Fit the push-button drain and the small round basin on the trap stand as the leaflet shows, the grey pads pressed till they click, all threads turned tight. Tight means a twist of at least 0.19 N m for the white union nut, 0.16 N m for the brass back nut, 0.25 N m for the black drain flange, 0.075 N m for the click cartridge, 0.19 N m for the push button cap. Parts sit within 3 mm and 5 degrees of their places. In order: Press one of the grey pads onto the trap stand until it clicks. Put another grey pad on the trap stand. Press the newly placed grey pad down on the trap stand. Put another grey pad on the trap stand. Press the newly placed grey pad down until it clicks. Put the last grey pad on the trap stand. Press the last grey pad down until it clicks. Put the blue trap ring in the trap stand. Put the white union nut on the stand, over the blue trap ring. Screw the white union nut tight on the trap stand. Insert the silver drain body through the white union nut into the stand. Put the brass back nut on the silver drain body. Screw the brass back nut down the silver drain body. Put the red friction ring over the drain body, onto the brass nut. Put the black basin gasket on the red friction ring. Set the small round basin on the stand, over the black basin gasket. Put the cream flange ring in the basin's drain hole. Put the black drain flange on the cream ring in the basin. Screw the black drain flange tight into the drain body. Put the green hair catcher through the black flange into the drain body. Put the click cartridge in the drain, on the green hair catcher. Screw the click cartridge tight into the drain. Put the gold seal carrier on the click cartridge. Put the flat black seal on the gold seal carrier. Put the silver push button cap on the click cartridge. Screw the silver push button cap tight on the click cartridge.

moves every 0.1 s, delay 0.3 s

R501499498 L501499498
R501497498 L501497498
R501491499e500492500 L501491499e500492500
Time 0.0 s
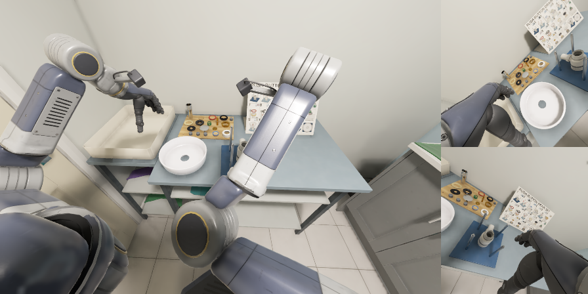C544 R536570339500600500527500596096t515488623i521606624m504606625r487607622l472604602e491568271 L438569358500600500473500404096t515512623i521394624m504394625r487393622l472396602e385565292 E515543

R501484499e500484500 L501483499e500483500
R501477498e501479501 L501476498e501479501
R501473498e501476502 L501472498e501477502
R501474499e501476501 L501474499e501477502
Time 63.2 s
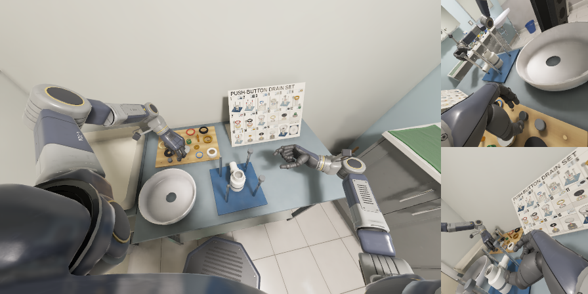C552 R557624330405521479478497597028t515517624i515576625m507544574r490540566l478539559e596616240 L443650356500600500415500553034t515478624i524429626m506428626r490460566l479461559e406551316 E513552

hold
hold
hold
hold
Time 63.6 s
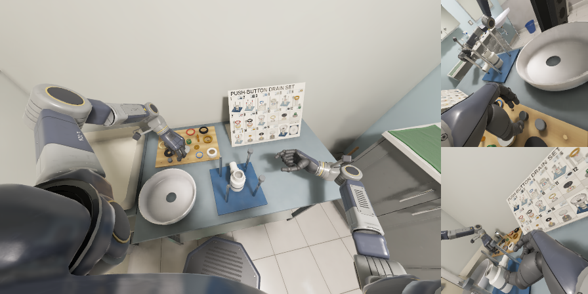C552 R559627329403514480480500598028t515517624i515576625m507544574r490540566l478539559e593618239 L443650356500600500415500553034t515478624i524429626m506428626r490460566l479461559e406551316 E513552

L500509499
L500518500e499523501
Re501500501 L500519500e497527499
L499514499e498521499
L500507499e499513499
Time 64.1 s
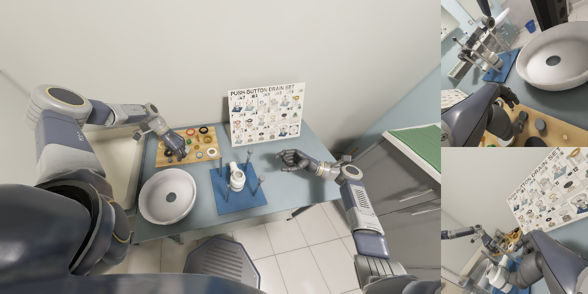C552 R559627329403514480480500598028t515517624i515576625m507544574r490540566l478539559e593618239 L443651356500600500415500553034t515478624i524429626m506428626r490460566l479461559e407553317 E513552

L500502499e501506501
hold
Lt500497501i500505500m500505500
Lt500489501i500512500m500512500
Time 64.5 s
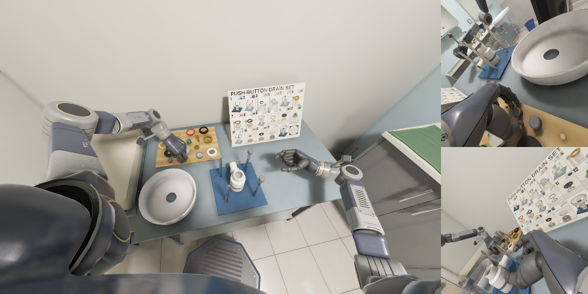C552 R559627329403514480480500598028t515517624i515576625m507544574r490540566l478539559e594618239 L443658357500600500415500552034t515478624i524429626m506428626r490460566l479461559e405561315 E513552

Lt500489500i500509500
Lt500494499i499507499m500506499
Lt501497499
Lt501490497i499506498m500504497r500500498l500500499
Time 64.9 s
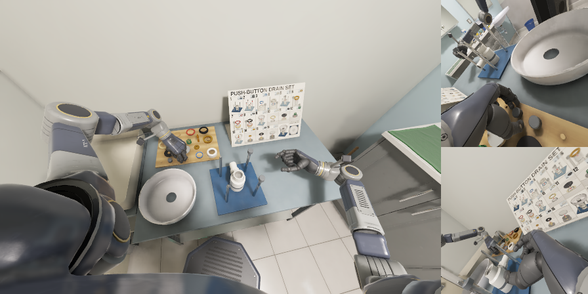C552 R559627329403514480480500598028t515517624i515576625m507544574r490540566l478539559e594618239 L443658357500600500415500553026t515475625i524433626m506433626r490460566l479461559e405562316 E513552

Lt502481494i499508497m500508496r500500497l501500497
Lt503473490i498513496m500512495
Lt503473489i498513495r500500497
Lm499513494r500500497l501500498
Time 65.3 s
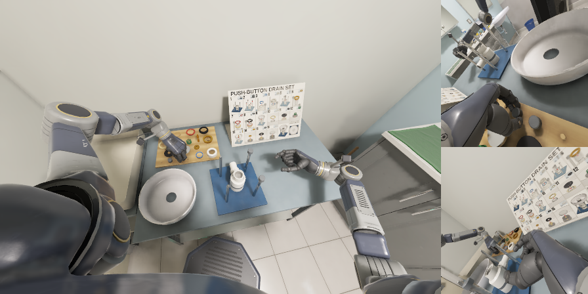C552 R559627329403514480480500598028t515517624i515576625m507544574r490540566l478539559e594618239 L443658357500600500415500553016t515470624i524439625m506439625r490460566l478461559e405561316 E513552

Lt502481494i498509497m499510496l501500498
Lt501484495i498508498m499509497r500500497l500500498
Lt501485495l500500498
Lt501487496i498507498m500508497r500499497l500500498
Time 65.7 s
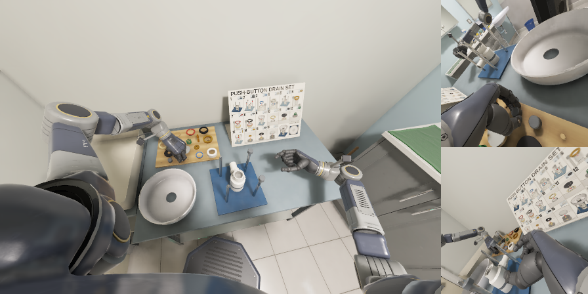C552 R559627329403514480480500598028t515517624i515576625m507544574r490540566l478539559e594618239 L443658357500600500415500553012t515467624i524440625m506438625r490460562l479461556e405561316 E513552

Lt501488496i499506498m500507497l500499498e496508496
Lt501489497m500506497r500499498l500499498e491518491
Lt501490497i499505498e491522490
Lt501489497r499499499l500499499e494522492
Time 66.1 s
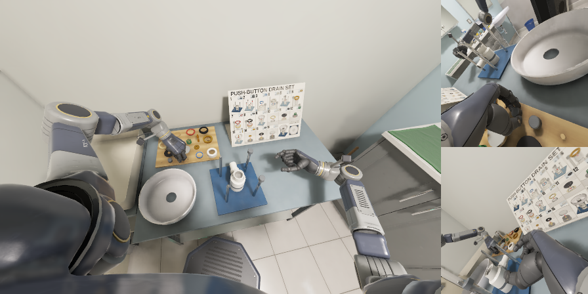C552 R559627329403514480480500598028t515517624i515576625m507544574r490540566l478539559e594618239 L443658357500600500415500553013t515467624i524440626m506439625r490460559l479461554e405561316 E513552

Le495523491
Lt501487496i499506498r500499499l500499499e497524491
Lt501486496m500507498r500499499e499524491
Li499507498m500507497r500498499e501524492
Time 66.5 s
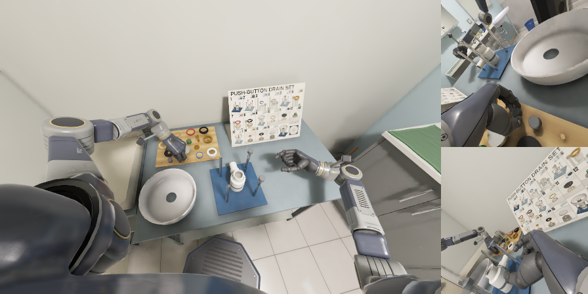C552 R559627329403514480480500598028t515517624i515576625m507544574r490540566l478539559e594618239 L443658357500600500415500553014t515468624i524440625m506439625r490459557l479459552e401570311 E513552

Le503524492
L501499499e505524493
Le507524493
Li499506498e508523493
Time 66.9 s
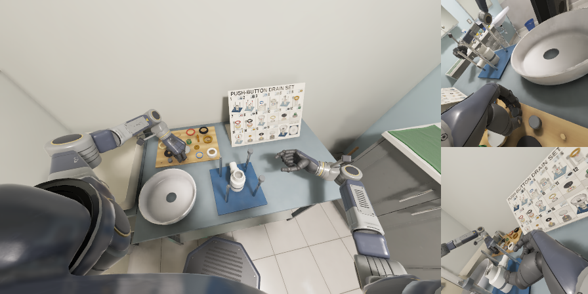C552 R559627329403514480480500598028t515517624i515576625m507544574r490540566l478539559e594618239 L443658357500600500415500553014t514468624i524440625m506438625r490458556l478458551e400580307 E513552

Le510522495
Le512521496
Le514520496
L501497498t501487496e513518496
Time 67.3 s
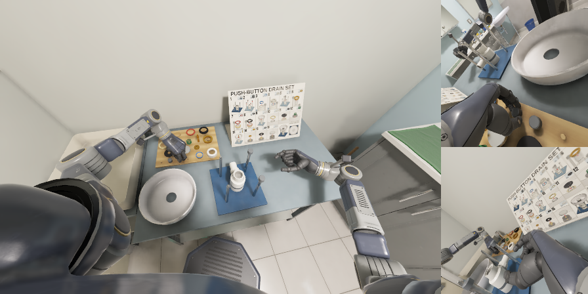C552 R559627329403514480480500598028t515517624i515576625m507544574r490540566l478539559e594618239 L443658357500600500415500552014t514468624i524440625m506439625r490457556l478458551e402591303 E513552

L503486496500497500500i498506498e504510495
L508475492500492500500i498505498e494506490
L519471482500482500500
L530471472500472500500i499506498
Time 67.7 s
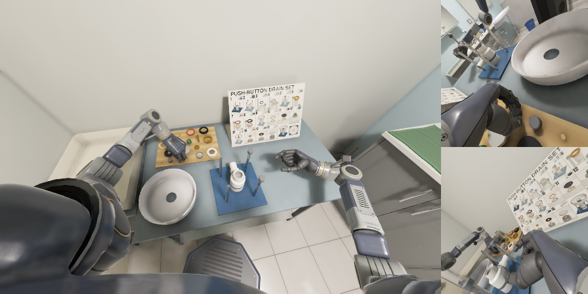C552 R559627329403514480480500598028t515517624i515576625m507544574r490540566l478539559e594618239 L443658356500600500415500552014t514468624i524440625m506439625r490457556l478458551e407600300 E513552

L534469468500467500500t502484495i499507498m500508497
L536469467500465499500t502481493i499509497m500509496
L537469467500465499500t502479493i498510497m500510496e512526465
L537469467500466499500t502480493e520525471
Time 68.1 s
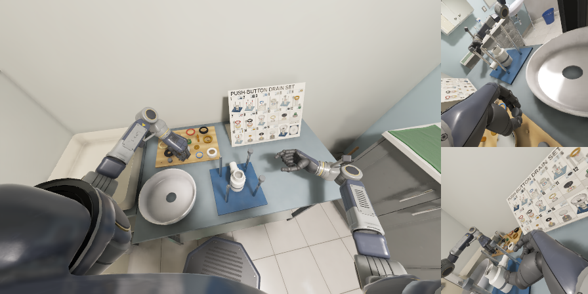C552 R559627329403514480480500598028t515517624i515576625m507544574r490540566l478539559e594618239 L451646349499600500404499528014t514468624i524440625m506439625r490457556l478458551e403606289 E513552

L537470467499466500500i498509497e525523479
L534472470499467500500t502481494
L524480478500477499500
L513488487500487499500t502483494i498508497m499509496
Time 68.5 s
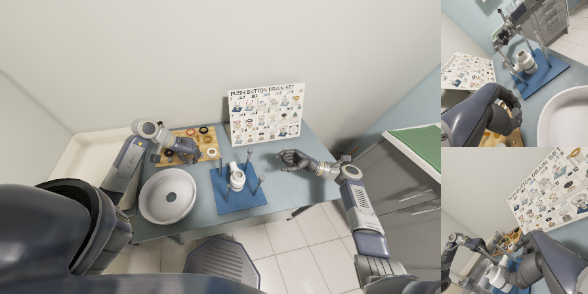C552 R559627329403514480480500598028t515517624i515576625m507544574r490540566l478539559e594618240 L466633335500600501403500476013t514467624i524440625m506439625r490457556l478458551e408618273 E513552

L509493491499491500500e509504504
L509492492500492500500t502484494e517507503
L510491492501492500500t501490497i499505498m500506497e532514500
L510491491500491500500t502489496i499506498e545517497
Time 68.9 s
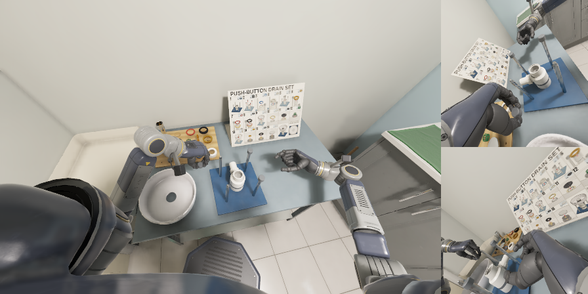C552 R559627329403514480480500598028t515517624i515576625m507544574r490540566l478539559e593618240 L477624326500600501418500443013t514467624i524440625m506439625r490457556l478458551e415623270 E513552

L510492491500491500500t502485496i499507498m500507497e547514495
L508494491500492500500t502484495m500508497e542510493
L506495492500493500500t502483495i499508498e535507493
L505497492500493500500e529504493
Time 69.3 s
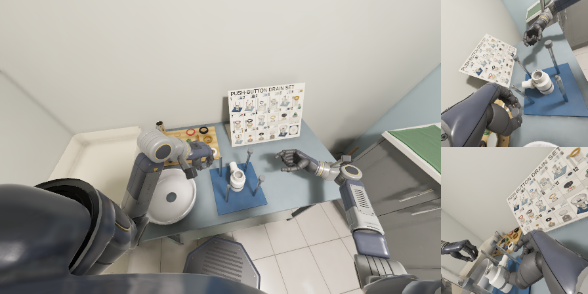C552 R559627329403514480480500598028t515517624i515576625m507544574r490540566l478539559e594618240 L482620323500600501426501433014t514468624i524440625m505439625r490457556l478458551e429628270 E513552

L503499493499495500500t501485495e519502494
Lt501486496i498507497
Lt501487496m500508497
Lm500507497
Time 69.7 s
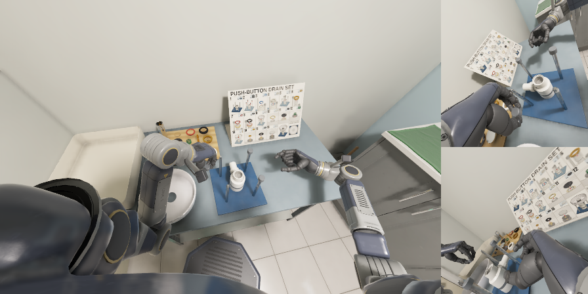C552 R559627329403514480480500598028t515517624i515576625m507544574r490540566l478539559e593618240 L485618319501600501435501424013t515467624i524440626m505439625r490457556l478458551e444631266 E513552

Li499506498
hold
Lt501486496i499507498
hold
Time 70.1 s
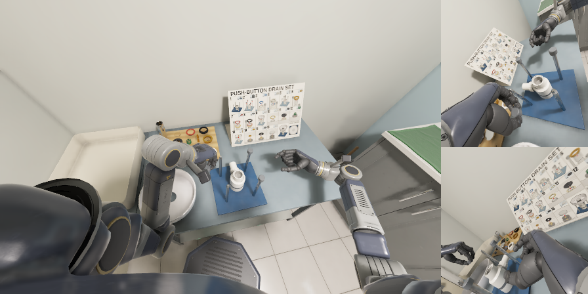C552 R559627329403514480480500598028t515517624i515576625m507544574r490540566l478539559e593618240 L485618319500600500436500423013t514468624i524440625m505439625r490457556l478458551e446632266 E513552

hold
hold
hold
hold
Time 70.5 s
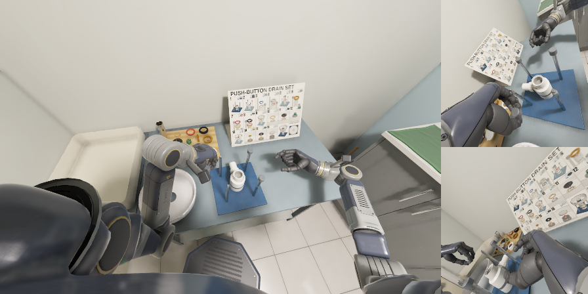C552 R559627329403514480480500598028t515517624i515576625m507544574r490540566l478539559e593618240 L485618319500600500436500423013t514468624i524440625m505439625r490457556l478458551e446632266 E513552

hold
L499499500t502487496i499506498
hold
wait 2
L498485498505501498500
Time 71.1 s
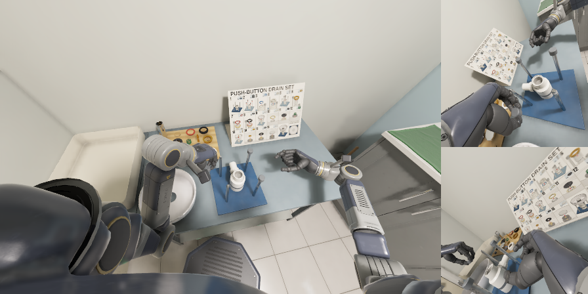C552 R559627329403514480480500598028t515517624i515576625m507544574r490540566l478539559e593618240 L485618319501600500436500423013t514468624i524440625m506439625r490457556l478458551e446632266 E513552

L498470498510503495500
L499465502513503493500
L500467508515503492500t501486496i498506498
L501469516518501491500i498507498m500508497
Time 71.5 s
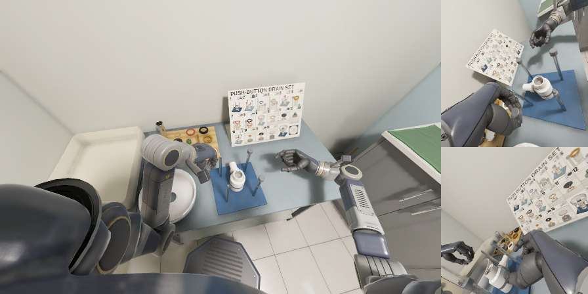C552 R559627329403514480480500598028t515517624i515576625m507544574r490540566l478539559e593618240 L485615319502600503435503424013t514468624i524440625m506439625r490457556l478458551e446631267 E513552

L501471524521499490500t502483494i498508497
L502472531523498489500t502481494i498509497m500509496
L503473535524497488500t502482494
L504475536524497488500
